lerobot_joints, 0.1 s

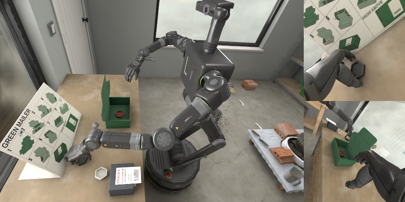R joints 35 81 -52 121 106 -27 -38, 390 -231 956, 20 28 -94, 53 77 34, 79, tips 15 0 124, 21 94 125, 4 94 125, -13 93 122, -28 94 107. L joints 54 27 -43 49 43 -50 10, 666 313 820, 0 0 -100, -100 2 0, 79, tips 15 0 124, 24 -93 125, 7 -93 125, -10 -40 66, -22 -39 60. Torso joints 333. Base. Camera 405 765 1624, -13 -74 -66, -99 10 9
{"right_j1.pos": 35.2, "right_j2.pos": 80.7, "right_j3.pos": -51.6, "right_j4.pos": 120.8, "right_j5.pos": 106.2, "right_j6.pos": -27.2, "right_j7.pos": -38.3, "right_grip.pos": 82, "right_thumb_x.pos": 15.0, "right_thumb_y.pos": 0.0, "right_thumb_z.pos": 124.2, "right_index_x.pos": 20.6, "right_index_y.pos": 93.6, "right_index_z.pos": 125.1, "right_middle_x.pos": 3.9, "right_middle_y.pos": 93.5, "right_middle_z.pos": 125.0, "right_ring_x.pos": -12.5, "right_ring_y.pos": 93.5, "right_ring_z.pos": 121.5, "right_little_x.pos": -27.5, "right_little_y.pos": 94.4, "right_little_z.pos": 107.3, "left_j1.pos": 53.9, "left_j2.pos": 27.5, "left_j3.pos": -43.3, "left_j4.pos": 48.7, "left_j5.pos": 42.9, "left_j6.pos": -49.8, "left_j7.pos": 9.7, "left_grip.pos": 82, "left_thumb_x.pos": 14.8, "left_thumb_y.pos": 0.3, "left_thumb_z.pos": 124.5, "left_index_x.pos": 24.1, "left_index_y.pos": -93.2, "left_index_z.pos": 125.3, "left_middle_x.pos": 6.5, "left_middle_y.pos": -93.4, "left_middle_z.pos": 125.4, "left_ring_x.pos": -9.7, "left_ring_y.pos": -40.0, "left_ring_z.pos": 65.8, "left_little_x.pos": -21.7, "left_little_y.pos": -38.6, "left_little_z.pos": 59.7, "t1.pos": 332.8, "forward.pos": 0.0, "left.pos": 0.0, "turn_left.pos": 0.0}

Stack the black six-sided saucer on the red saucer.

{"right_j1.pos": 35.2, "right_j2.pos": 80.7, "right_j3.pos": -51.6, "right_j4.pos": 120.8, "right_j5.pos": 106.2, "right_j6.pos": -27.2, "right_j7.pos": -38.3, "right_grip.pos": 82, "right_thumb_x.pos": 15.5, "right_thumb_y.pos": 0.2, "right_thumb_z.pos": 124.2, "right_index_x.pos": 20.6, "right_index_y.pos": 93.6, "right_index_z.pos": 125.1, "right_middle_x.pos": 4.1, "right_middle_y.pos": 94.1, "right_middle_z.pos": 125.0, "right_ring_x.pos": -12.5, "right_ring_y.pos": 94.3, "right_ring_z.pos": 121.4, "right_little_x.pos": -27.4, "right_little_y.pos": 95.3, "right_little_z.pos": 107.1, "left_j1.pos": 53.9, "left_j2.pos": 27.5, "left_j3.pos": -43.3, "left_j4.pos": 48.8, "left_j5.pos": 42.9, "left_j6.pos": -49.8, "left_j7.pos": 9.7, "left_grip.pos": 76, "left_thumb_x.pos": 14.8, "left_thumb_y.pos": -4.7, "left_thumb_z.pos": 124.4, "left_index_x.pos": 24.1, "left_index_y.pos": -87.2, "left_index_z.pos": 125.3, "left_middle_x.pos": 6.5, "left_middle_y.pos": -88.4, "left_middle_z.pos": 125.4, "left_ring_x.pos": -9.8, "left_ring_y.pos": -40.0, "left_ring_z.pos": 65.7, "left_little_x.pos": -21.5, "left_little_y.pos": -38.6, "left_little_z.pos": 59.7, "t1.pos": 332.8, "forward.pos": 0.0, "left.pos": -0.2, "turn_left.pos": 0.0}
